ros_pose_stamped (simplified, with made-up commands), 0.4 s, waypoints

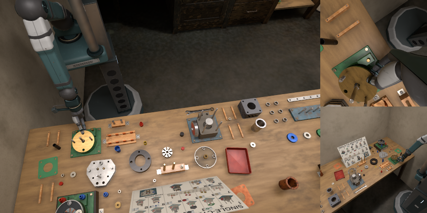R 119 529 56, -2 85 -53, 9 -53 -85, 0, tips 15 40 123, 22 53 126, 5 52 126. Base. Camera -161 1027 1014, -14 -47 -87, -95 31 -1
pose: {position: {x: 0.1190, y: 0.5287, z: 0.0557}, orientation: {x: -0.874, y: -0.044, z: -0.011, w: 0.485}}
gripper: {position: 0.0000}
thumb: {thumb_x: 0.0149, thumb_y: 0.0397, thumb_z: 0.1232}
index: {index_x: 0.0217, index_y: 0.0535, index_z: 0.1259}
middle: {middle_x: 0.0046, middle_y: 0.0524, middle_z: 0.1260}
base: {forward: 0.0000, left: 0.0000, turn_left: 0.000}

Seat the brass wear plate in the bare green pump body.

pose: {position: {x: 0.1185, y: 0.5310, z: 0.0635}, orientation: {x: -0.873, y: -0.044, z: -0.011, w: 0.485}}
gripper: {position: 0.0185}
thumb: {thumb_x: 0.0149, thumb_y: 0.0303, thumb_z: 0.1242}
index: {index_x: 0.0207, index_y: 0.0644, index_z: 0.1252}
middle: {middle_x: 0.0045, middle_y: 0.0652, middle_z: 0.1253}
